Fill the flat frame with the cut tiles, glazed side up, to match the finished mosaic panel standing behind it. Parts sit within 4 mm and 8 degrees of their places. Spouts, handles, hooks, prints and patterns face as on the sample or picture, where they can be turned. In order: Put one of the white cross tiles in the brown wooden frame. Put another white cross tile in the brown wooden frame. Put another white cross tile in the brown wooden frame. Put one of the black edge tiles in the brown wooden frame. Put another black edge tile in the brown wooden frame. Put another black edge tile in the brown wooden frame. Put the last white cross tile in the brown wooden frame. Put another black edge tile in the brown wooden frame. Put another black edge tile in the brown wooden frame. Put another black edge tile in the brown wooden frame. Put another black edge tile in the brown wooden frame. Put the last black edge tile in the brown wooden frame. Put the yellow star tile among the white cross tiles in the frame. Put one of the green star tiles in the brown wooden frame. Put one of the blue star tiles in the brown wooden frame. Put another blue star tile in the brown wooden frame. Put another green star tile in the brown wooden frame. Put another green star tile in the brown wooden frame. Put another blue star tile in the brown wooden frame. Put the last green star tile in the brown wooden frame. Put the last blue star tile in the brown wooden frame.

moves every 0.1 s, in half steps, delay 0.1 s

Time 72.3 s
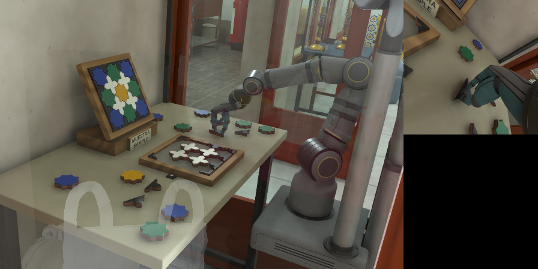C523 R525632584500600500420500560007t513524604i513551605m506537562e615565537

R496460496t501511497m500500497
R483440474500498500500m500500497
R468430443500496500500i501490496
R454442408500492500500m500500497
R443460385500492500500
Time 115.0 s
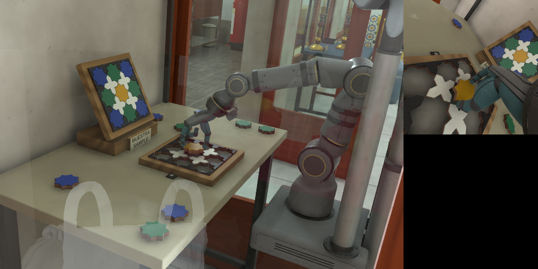C523 R504624527500600500400500507029t513510604i513567605m505537553e606562515

R500504503
R503510503500502500500
R503514503
R501514501
R499510501
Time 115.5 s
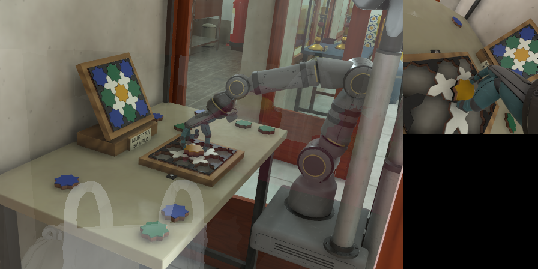C523 R505626528500600500400500508029t513510604i513567605m505537553e606562515

R499508501
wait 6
R500502500
hold
hold
Rt500507500i500493500m500501500
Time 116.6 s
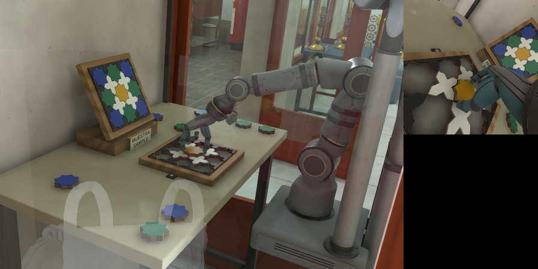C523 R505627527500600500400500508029t513510604i513567605m505537553e606562515

Rt500502500i500498500m500501500
Rt500499500i500501500m500499500
Rt500499500m500499500
Rt500498500i500502500
R499500501t500498500i500503500
R499498501t500495500i500507500m500500501
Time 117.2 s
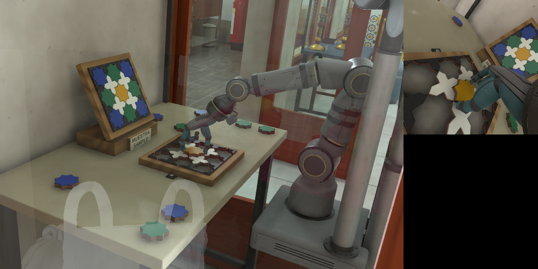C523 R505627527500600500400500508032t513508604i513568605m505537553e606562515

R497494503t500493500i500511500m500500505
R497480506i500511499
R496468516t500497500i500504500m500500505
R492466550500506500500m500500505
R487474591499510499500i500498500m500500504
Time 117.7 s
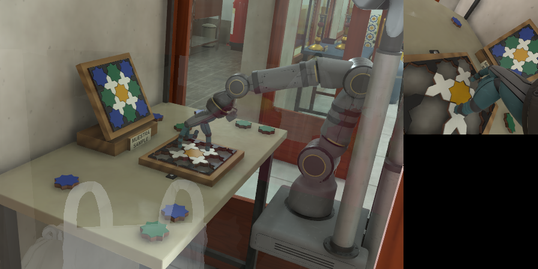C523 R504624528500600500400500508045t513501604i513580605m505537558e606562515

R478486627499514499500m500500503
R478494645500516500500
R474498653500516500500
R477500655501518501500
R477500655500518500500
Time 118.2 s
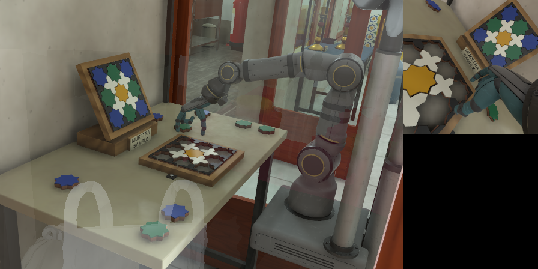C523 R500621552500600499402500517044t513501604i513578605m505537562e599561520

R477502655501518501500
R476512650500516500500
R479524638501514501500
R484534605501512501500
R490538567501508501500
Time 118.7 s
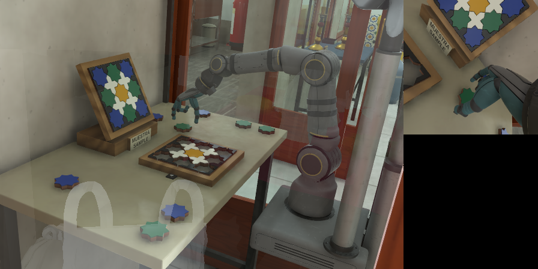C523 R495623581500600499404501528044t513501604i513578605m505537562e585562532

R494532533
R496524516
hold
hold
hold
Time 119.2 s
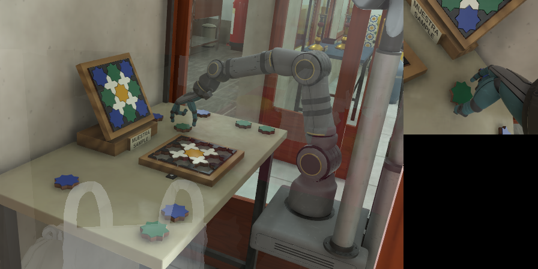C523 R494629588500600500405500531044t513501604i513578605m505537562e581563536

R500500500
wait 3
R500510500t500503500i500496500
R500518500t500505500i500494500
R500524500i500494500
R500520500t500504500i500494500
Rt500504500i500494500
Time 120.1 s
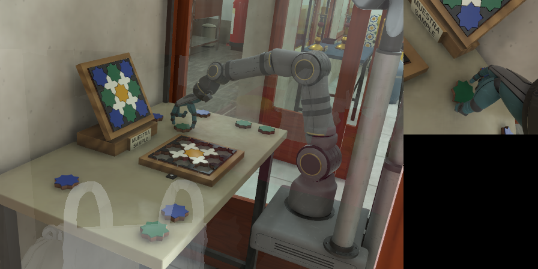C523 R494631588500600500405500531037t513505604i513573605m505537562e580563537

Rt500504500i500494500
Ri500495500
Rt500499500i500499500
Rt500504500i500496500
R500496503t501509500i501492500m500500497
R500482503
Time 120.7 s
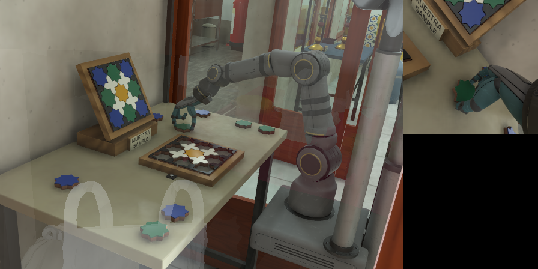C523 R494632587500600500405500531032t513507604i513567605m505537562e580563537

R500464497t500510499i501491499
R503444473500498500500m500500497
R505432442500494500500
R505442406500488500500m500500497
R504460381500484500500
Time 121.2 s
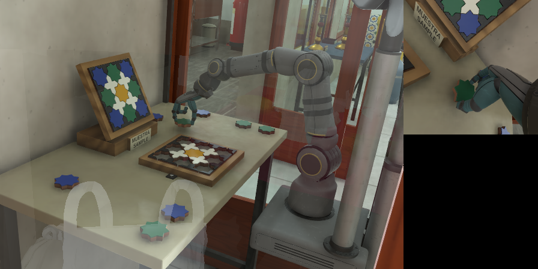C523 R495625585500600500405500530030t513509604i513566605m505537558e582562534

R502480365500482500500m500500497
R499490360499482499500
R491496359499482499500
R484500361499482499500m500501498
R476506364500482500500
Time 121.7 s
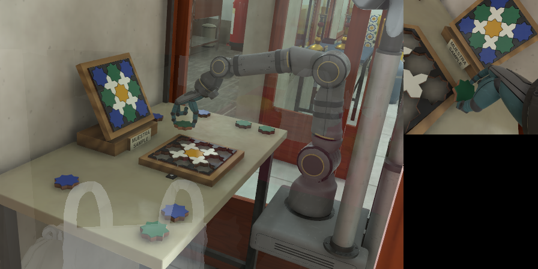C523 R495620560500600500402500519030t512509604i513566605m505537554e592561525

R472510374500482500500
R476518402500486500500
R483522436
R489520465497494500500
R494516483
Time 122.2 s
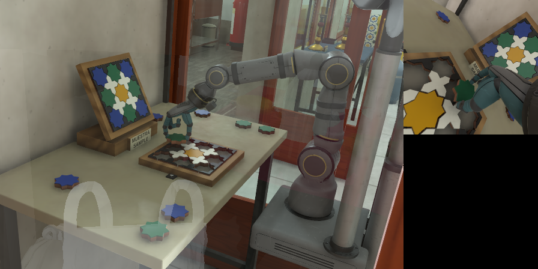C523 R491622537500600500400500509030t512509604i513566605m505538553e593561523

hold
hold
hold
hold
R499502504501502501500
R499506504
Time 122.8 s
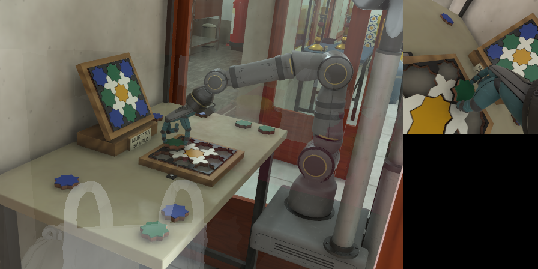C523 R490625534500600499400500507030t512509604i513566605m505538553e592561523

R499510504
R500512503500502500500t501509500
R500510503
R500508503
hold
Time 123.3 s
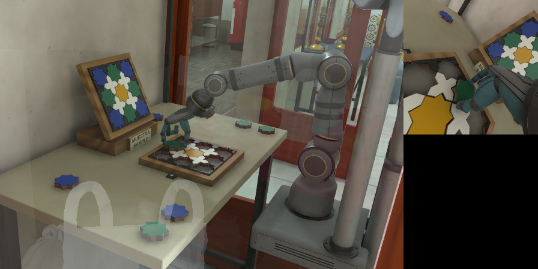C523 R490626535499600500400499509030t513509605i513566605m505538553e592561523

hold
hold
R500502500t500504500i500496500
Rt499500500i500499500
Rt500499500i500501500
Rt500498500i500502500
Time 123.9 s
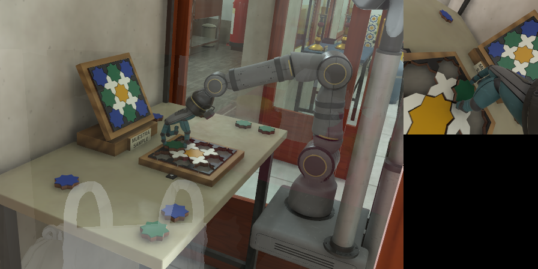C523 R490627535499600500400499509031t513508605i513566605m505538553e591561524

Rt500498500i500503500
R499500501t500497500i500503500
R499498501t500491500i500511500m500499504
R500494503t500490500i500512500m500500505
R502480504t500491499i500507499m500500505
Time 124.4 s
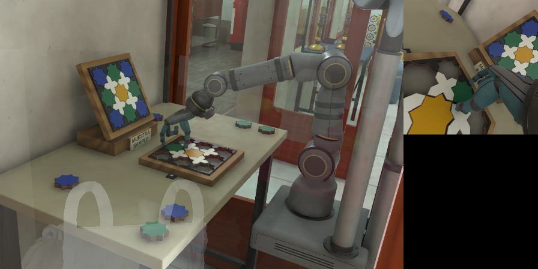C523 R490627535500600500400500509037t513505605i512572606m505537553e591561524

R505468513501500499500t500499500i500501500m500500505
R517466546t500503500m500500504
R533472585i500499500m500499504
R540484619
R537492640
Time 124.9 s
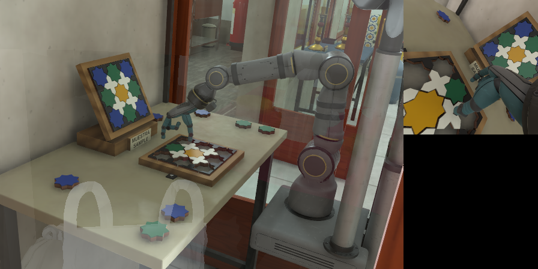C523 R492622540500600501400500509045t513500605i512578605m505537561e593561523

R522498648500498500500
R505500651
R485500652500498500500
R466500649
R449500644
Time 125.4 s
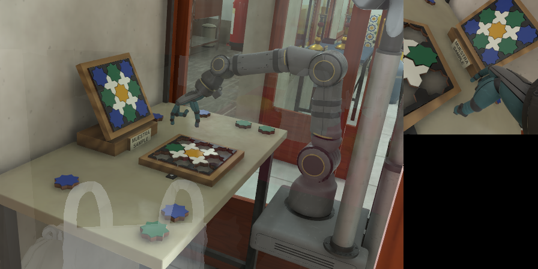C523 R496621568500600500400500508044t513500605i513578605m505536562e588561529

R433500637
R420502631
R409504623501498501500
R403514612
R402524597
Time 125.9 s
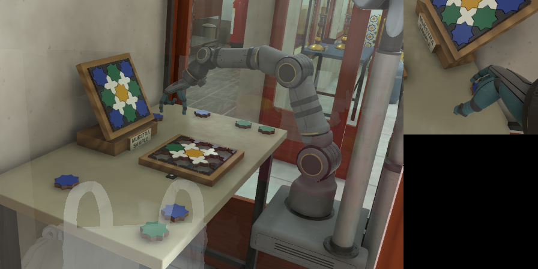C523 R483621594501600500400501507044t513500605i513578605m505536562e569569545

R424534571
R449540543
R475532521
R489522509
R494510503
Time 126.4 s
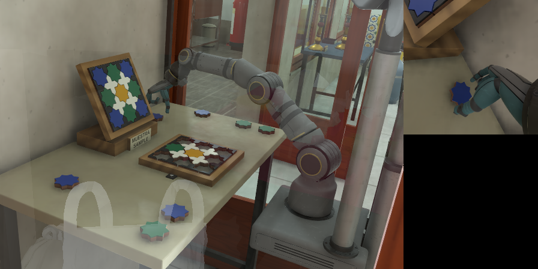C523 R469627608501600500400501506044t513500605i513578605m505536562e554586558

hold
hold
R500500500
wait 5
R501498499
hold
hold
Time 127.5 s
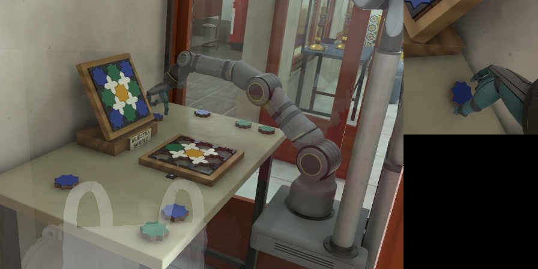C523 R468629608500600501400500507044t513500605i513578605m505536562e554587558

hold
R500510500t500502500i500496500
R501518501497500500500t500504500i500494500
R501522501i500494500
R500518503t500504500i500494500
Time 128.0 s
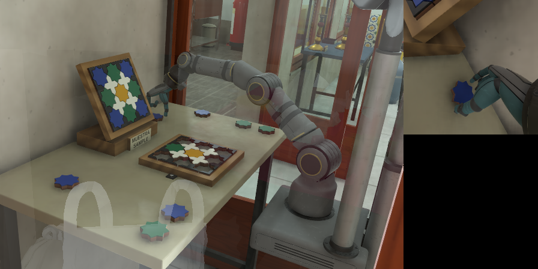C523 R468630608500600500400500507039t513503605i513573605m505536562e554587558

R499512501t500503500i500494500
Rt500503500i500495500
Rt500503500i500495500
Rt500503500i500495500
Rt501500500i500499500
R501496499t501504500i501496500m500500499
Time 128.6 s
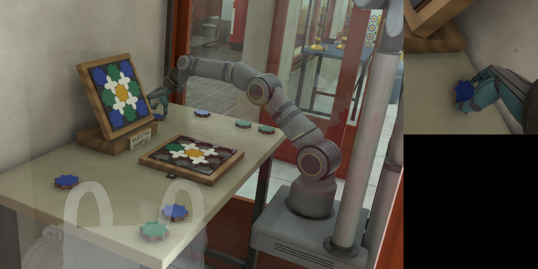C523 R468632608500600499400500507032t512507605i512566605m505536562e554587559

R501480499t501508500i501493499m500500497
R506460497t500508500
R526440481t500509499i501491499m500500497
R549430458m500500497
R578442430
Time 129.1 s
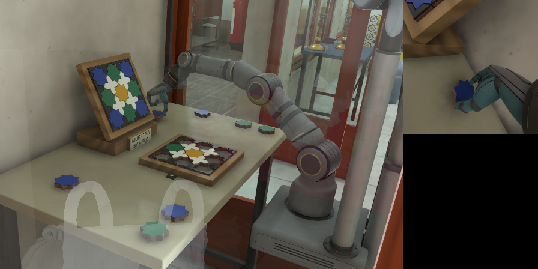C523 R469628607500600499400500507030t513508605i513565605m505536559e555586558

R594460410m500500497
R599480393
R596492384
R586498375i500492499m500500498
R577500370
